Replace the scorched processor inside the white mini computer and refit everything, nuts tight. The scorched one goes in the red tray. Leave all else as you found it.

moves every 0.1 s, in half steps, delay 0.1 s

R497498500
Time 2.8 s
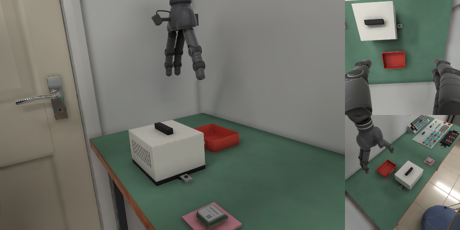C515 R507514430500600500461500592152t500408677i515590678m485590678e506409319

R491500489500496500500
R484502472500492500500
R475510451500472500500
R466520432500444500500
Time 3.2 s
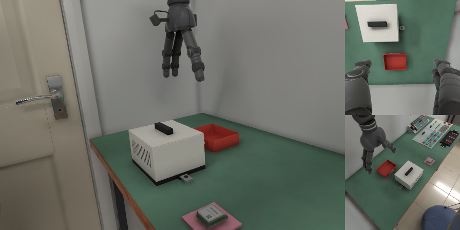C515 R505514425500600500456500590152t500408677i515590678m485590678e507408316

R462526420500422500500e507482437
R462528420500412500500e501480436
R463536424500410500500e502488443
R465544430498410501500e507496452
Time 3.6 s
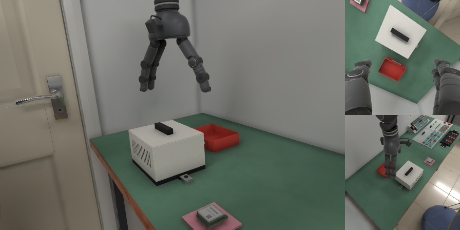C515 R497521408501600501412500548152t500408677i515590678m485590678e509404302

R470556439498408501500e510502465
R473566449498410501500e513508481
R479574463498418501500e517516496
R485576476500430500500e521524509
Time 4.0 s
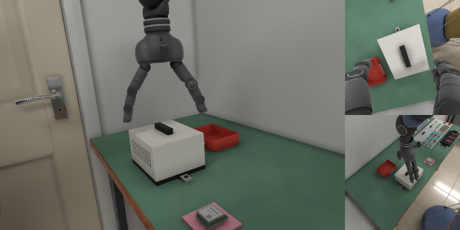C515 R491535395500600500402500480152t500408677i515590678m485590678e510404294

R491564486500454500500e520526515
R496544495500478500500
R496524498
R497512500
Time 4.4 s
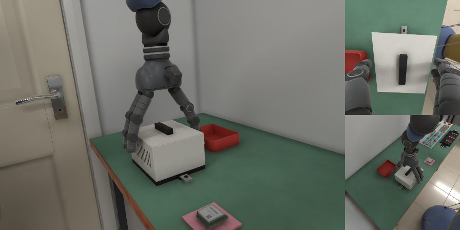C515 R490548392500600500413500451152t500408677i515590678m485590678e514408297

R497504500500500500500
hold
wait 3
R497496503
R495494504
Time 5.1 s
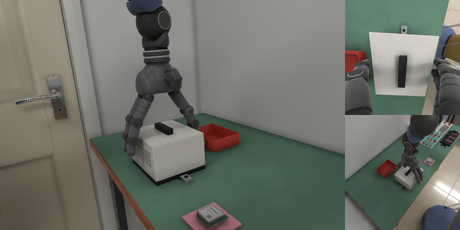C515 R490549392500600500413500451152t500408677i515590678m485590678e515410297

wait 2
Rt500501500i500499500m500499500
R497500500t500509500i500491500m500491500
Rt500512500i500488500m500488500
Rt500511499i500489499m500489499
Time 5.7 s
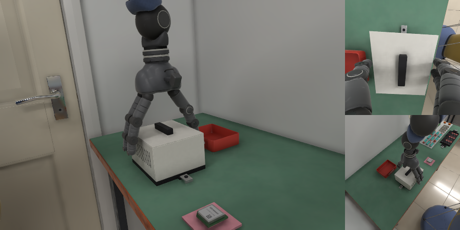C515 R489549392500600500413500451152t500411677i515587679m485587679e515409297

Rt500508499i500490499m500490499
Rt500507500i500489500m500489500
Rt500506500i500488500m500488500
Rt500503502i500494501m500494501
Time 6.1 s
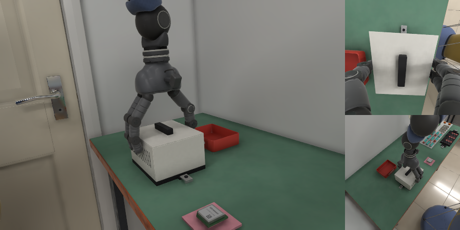C515 R489549392500600500413500451127t500423676i515573678m485573678e515409297

Rt500521504i500482502m500482502
Rt500539503i500470502m500470502
Rt500543501i500466501m500466501
Rt500546498i500462499m500462499
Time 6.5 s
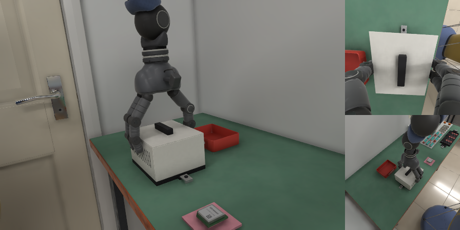C515 R489549392500600500413500451124t500425678i515571678m485571678e514409297

Rt500545498
hold
Rm500461499
hold
R497490500
R497478500
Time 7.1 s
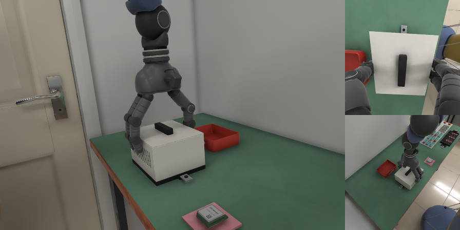C515 R489549392500600500413500451123t500425677i515571678m485571678e515409297

R497464500
R497458500
R497446503e480474483
R498424501e468462474
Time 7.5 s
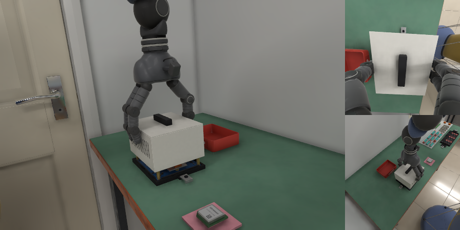C515 R489542392500600500413500451123t500425677i515571678m485571678e513407294

R498412501e466462469
R498414501e468466472
R515434503e478478477
R543466501e496494485
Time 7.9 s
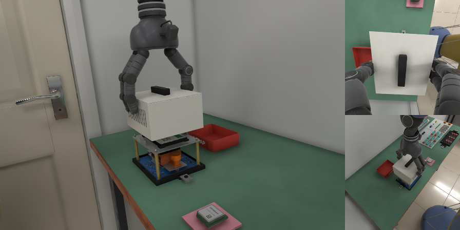C515 R490524392500600500413500451123t500426677i515571678m485571678e505398288

R572494502e509508492
R591508502e519516497
R598516502e521520500
R599516500e519520505
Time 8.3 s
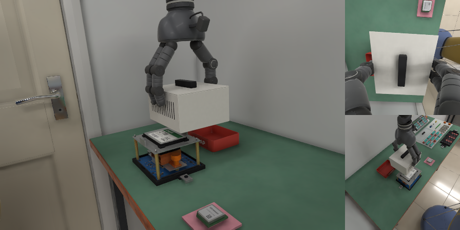C515 R507523392499600500413499451123t500425677i515571678m485571678e506399285

R599518500e521522509
R598518502e522524513
R598524502e524526516
R595530501e525530521
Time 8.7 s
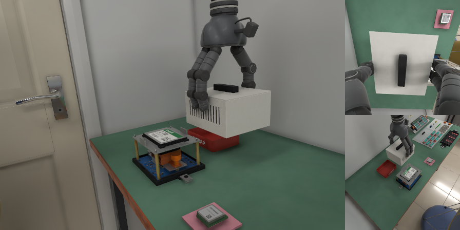C515 R531528392499600500413499451123t500425677i515571678m485571678e511403287

R585544502e529536522
R572558502e533542524
R547568503e537548519
R517572501e549564506
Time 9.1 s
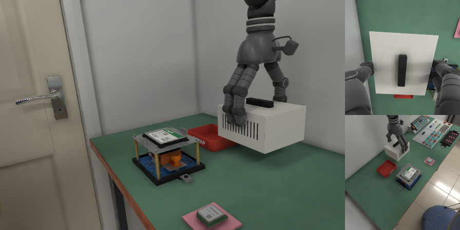C515 R549539392499600500413499451123t500425677i515571678m485571678e517410291

R500558500e547560500
R497538500e530538501
R495518504
R494508502
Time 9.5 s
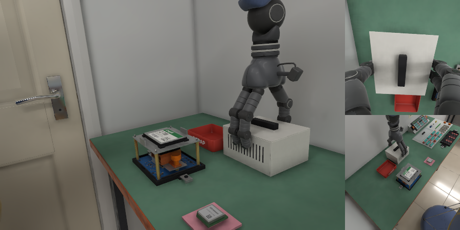C515 R550551392500600500413500451123t500426677i515571678m485571678e525421291

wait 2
Rt500542500i500463499m500463499
Rt500520502i500482501m500482501
R498500501t500499500i500500501m500500501
Rt500498500i500501500m500501500
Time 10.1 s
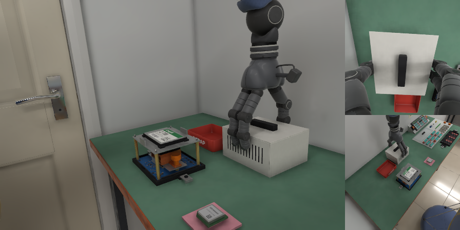C515 R550551392500600500413500451124t500425677i515572678m485572678e525422292

Rt500498500i500503500m500503500
Rt500497500i500503500m500503500
R497496500t500493500i500508500m500508500
R497482500
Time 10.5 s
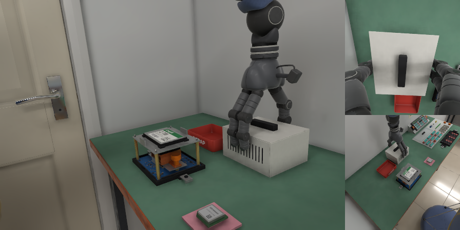C515 R550552392500600500413500451133t500421676i515576678m485576678e525422292

R496466501t500497500
R496446501m500501500
R491434502t500501500
R467442501
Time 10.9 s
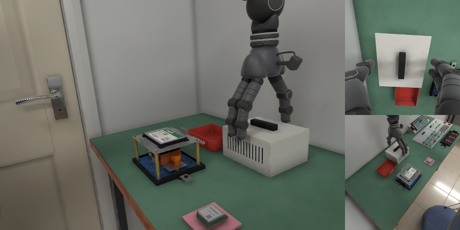C515 R550543392500600500413500452143t500416676i515582678m485582678e523418290

R439462502e479474494
R419476500
R403486500
R401492500
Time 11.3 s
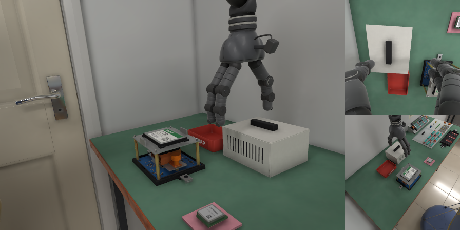C515 R536535392500600500413501451143t500416676i515582678m485582678e518412288

R401496500e493492501
R399498501e491490505
R399500501e494494508
R400506503e497500513
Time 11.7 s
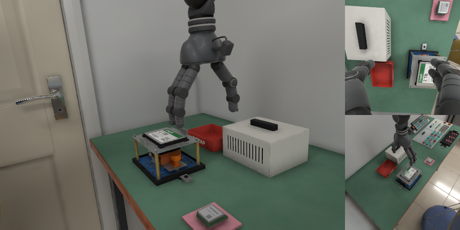C515 R514535392501600500413501452143t500417676i515582678m485582678e516409287

R402512501e501504517
R412524501e505510522
R428534501
R454534502500498503500
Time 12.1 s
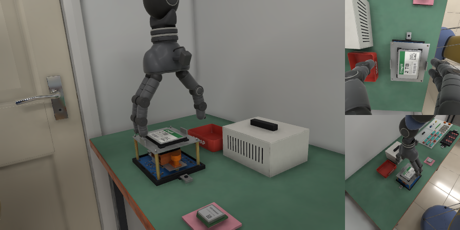C515 R494539392501600500413501452143t500417676i515582678m485582678e515408291

R480528501
R490518501
R494508500500500500500
hold
